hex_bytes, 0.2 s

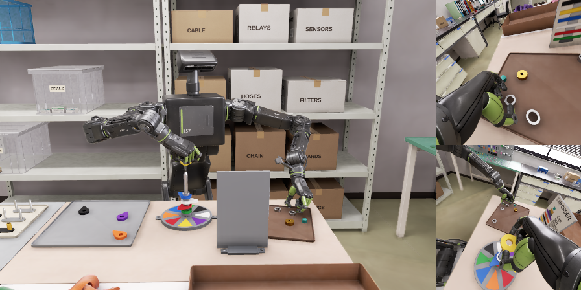R -120 415 1259, 6 93 37, 99 0 -16, 23, tips 17 20 107, 17 72 108, 6 45 64, -10 43 57, -22 42 52. L 295 624 1280, -33 93 -18, -45 1 89, 21, tips 16 -22 106, 17 -72 107, 6 -43 74, -10 -40 66, -21 -39 59. Base. Camera 642, 0 26 96, 100 0 0

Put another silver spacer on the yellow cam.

8057F880E8027F97FAEB280080080080080080080080080080080080080080080080280780D7FB8047FEC6B800800800800800800800800800800800800800800800800800800
